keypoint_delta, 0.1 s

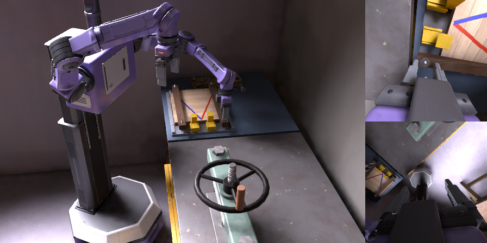R -58 648 1217, 0 100 0, -40 0 -92, 94. L 194 1098 1644, 0 100 0, -10 0 99, 41. Base. Camera 1197, -1 57 82, 100 1 0

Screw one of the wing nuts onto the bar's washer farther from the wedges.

R500500500 L501464537478500494510500501 B500500500
